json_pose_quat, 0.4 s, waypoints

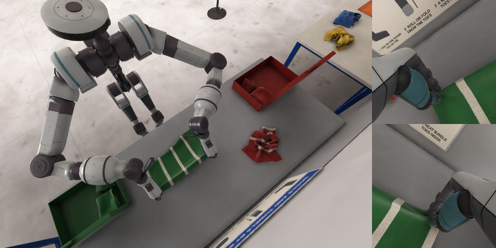R 732 -198 896, 0 0 -100, 100 -4 0, 0, tips 21 44 154, 30 62 155, 7 63 154. L 735 173 896, 1 1 -100, -100 -1 -1, 0, tips 21 -41 154, 30 -61 154, 7 -62 155. Base. Camera 942 -53 1988, -38 20 -90, 58 81 -7
{"right": {"position": [0.732, -0.198, 0.896], "rotation": [0.001, 0.720, 0.694, 0.000], "gripper": 0.000, "thumb": [0.021, 0.044, 0.154], "index": [0.030, 0.062, 0.155], "middle": [0.007, 0.063, 0.154]}, "left": {"position": [0.735, 0.173, 0.896], "rotation": [0.007, -0.711, 0.703, 0.002], "gripper": 0.000, "thumb": [0.021, -0.041, 0.154], "index": [0.030, -0.061, 0.154], "middle": [0.007, -0.062, 0.155]}, "base": [0.000, 0.000, 0.000]}

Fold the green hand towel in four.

{"right": {"position": [0.733, -0.198, 0.902], "rotation": [-0.002, 0.720, 0.694, -0.001], "thumb": [0.025, 0.078, 0.140], "index": [0.028, 0.040, 0.145], "middle": [0.007, 0.053, 0.149]}, "left": {"position": [0.736, 0.173, 0.902], "rotation": [0.005, -0.709, 0.705, 0.003], "thumb": [0.025, -0.076, 0.140], "index": [0.028, -0.040, 0.145], "middle": [0.007, -0.051, 0.149]}}
